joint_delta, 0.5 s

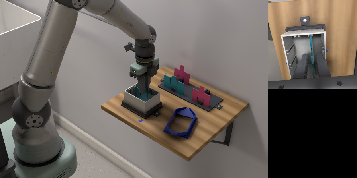R joints 26 19 18 117 -8 46 -94, 468 -83 76, 0 0 -100, 100 1 0, 18. Torso joints 506. Base. Camera -418 -851 899, 60 56 -57, 68 -73 0

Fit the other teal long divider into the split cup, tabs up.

R502493503455508552492500 B500500500
